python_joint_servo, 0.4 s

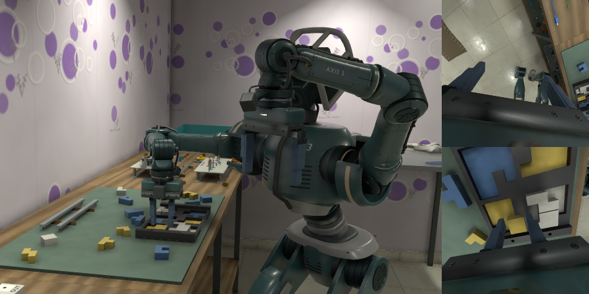R joints 88 60 -84 123 -88 94 21, 377 -231 48, 0 0 -100, -65 76 1, 39. L joints 142 33 -131 66 131 -101 21, 501 293 306, 0 0 -100, 0 -100 0, 110. Torso joints 262. Base. Camera 1152 890 499, -65 -74 -17, -75 66 3
right.servo_j([1.539, 1.050, -1.469, 2.139, -1.540, 1.639, 0.375])
right.gripper.move(0.039)
left.servo_j([2.484, 0.574, -2.289, 1.153, 2.281, -1.771, 0.373])
left.gripper.move(0.110)
torso.move(0.262)
base.move(0.000, 0.000, 0.000)

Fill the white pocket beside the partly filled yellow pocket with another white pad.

right.servo_j([1.554, 1.239, -1.427, 2.169, -1.500, 1.677, 0.402])
right.gripper.move(0.067)
left.servo_j([2.485, 0.575, -2.289, 1.153, 2.281, -1.771, 0.374])
